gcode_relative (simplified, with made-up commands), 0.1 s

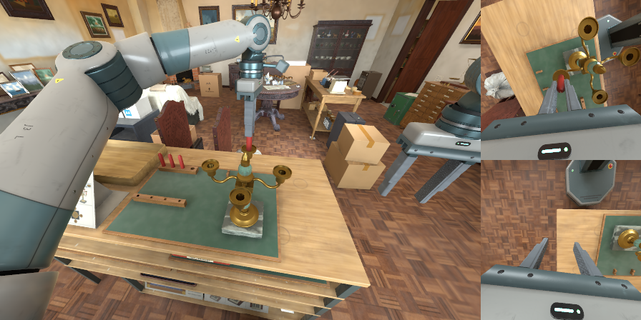R 418 -377 1147, 0 0 -100, 24 97 0, 66. L 636 -9 1193, -3 0 -100, -97 25 3, 19. Base. Camera 142 1 1444, 80 3 -60, 4 -100 0

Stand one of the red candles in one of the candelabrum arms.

T2 G91 G1 X-0.1 Y-0.1 Z-4.8 A0.0 B0.0 C0.0 S13.8
